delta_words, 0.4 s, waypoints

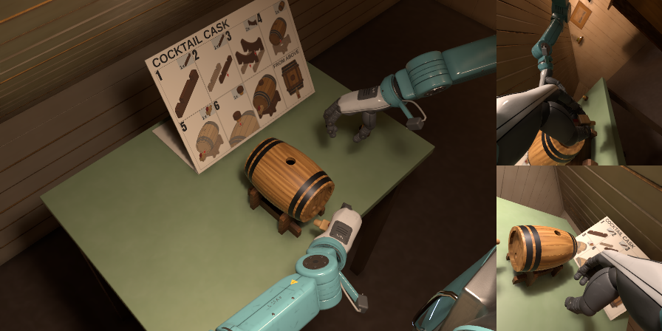R 217 787 684, -9 100 -2, -95 -8 30, 36, tips 15 21 124, 21 72 125, 4 72 125. L 186 835 470, 5 89 44, -47 41 -78, 17, tips 15 -32 123, 21 -63 125, 4 -64 125. Base. Camera 1705, 1 80 60, 100 -1 0

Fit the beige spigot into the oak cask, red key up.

R right 0 open 1t500500500i500500500m500500500 L right 12 down 15 away 8 tipnear 3 cw 5 tipleft 16 close 15t501484495i500512496m500505497 B500500500
